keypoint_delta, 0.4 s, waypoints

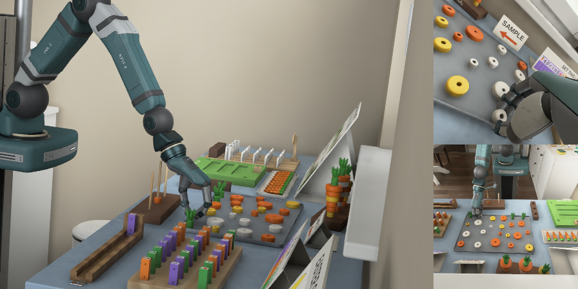R -11 487 1716, 0 100 0, 86 0 -50, 16, tips 15 33 123, 24 64 125, 6 64 125. Base. Camera 515, 2 18 98, 100 -10 0

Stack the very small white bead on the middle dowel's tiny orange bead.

R499493499513500493486500509t501509498i499494499m500495498 B500500500
